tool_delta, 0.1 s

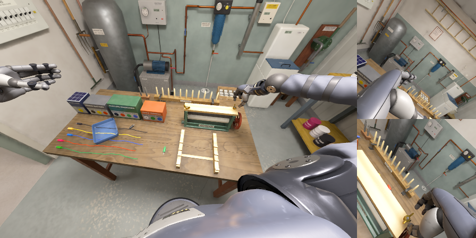R 329 448 496, 0 100 4, -24 -4 97, 22, tips 15 21 124, 15 72 126, 6 43 74, -10 40 66, -22 39 59. L -369 182 308, 89 20 41, 43 -3 -90, 96, tips 15 12 123, 21 -106 124, 4 -106 125, -13 -107 122, -28 -104 102. Base. Camera 664, 0 77 64, 100 0 0

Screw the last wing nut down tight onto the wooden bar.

R503493481484500503500t500500499i500500500m500500500r500500500l500500500 L500501499 B500500500
